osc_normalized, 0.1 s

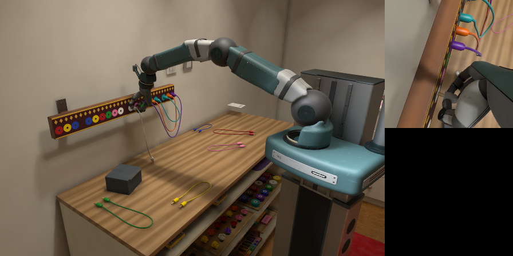R 303 -719 1101, 66 -34 -67, -72 -7 -69, 2, tips 17 34 106, 18 57 107, 7 45 63. Base. Camera 849 430 1506, -57 -73 -37, -79 61 0

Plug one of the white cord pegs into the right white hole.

[0.005, -0.010, 0.001, 0.000, 0.000, 0.000, 1.00, 0.000, 0.000, 0.000, 0.000, 0.000, 0.000, 0.000, 0.000, 0.000, 0.000, 0.000, 0.000]
